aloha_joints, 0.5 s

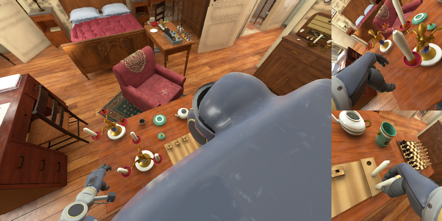R joints 16 -45 41 95 28 -37 9, 41 -438 92, -5 19 -98, 33 -92 -20, 12, tips 15 33 124, 24 58 125, 6 60 125, -10 40 58, -21 39 53. L joints 29 -32 -13 119 23 -65 -55, 301 150 204, 0 0 -100, -86 51 0, 65, tips 15 -6 124, 24 -87 126, 6 -87 125, -10 -40 66, -22 -39 60. Torso joints 804. Base. Head -45 57. Camera 79 -50 872, 38 -38 -84, -71 -71 0
[0.506, -0.557, -0.229, 2.085, 0.402, -1.130, -0.967, 0.68, 0.015, -0.006, 0.124, 0.024, -0.087, 0.126, 0.006, -0.087, 0.125, -0.010, -0.040, 0.066, -0.022, -0.039, 0.060, 0.281, -0.782, 0.720, 1.657, 0.497, -0.639, 0.155, 0.12, 0.015, 0.033, 0.124, 0.024, 0.058, 0.125, 0.006, 0.060, 0.125, -0.010, 0.040, 0.058, -0.021, 0.039, 0.053, 0.804, 0.000, 0.000, 0.000, -0.785, 1.001]

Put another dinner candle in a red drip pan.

[0.507, -0.556, -0.230, 2.084, 0.402, -1.130, -0.967, 0.68, 0.015, -0.006, 0.124, 0.024, -0.087, 0.126, 0.006, -0.087, 0.125, -0.010, -0.040, 0.065, -0.021, -0.039, 0.060, 0.259, -0.900, 0.674, 1.916, 0.421, -0.712, 0.286, 0.00, 0.017, 0.049, 0.119, 0.022, 0.050, 0.123, 0.006, 0.053, 0.122, -0.011, 0.042, 0.057, -0.022, 0.041, 0.051, 0.804, 0.000, 0.000, 0.000, -0.784, 1.001]
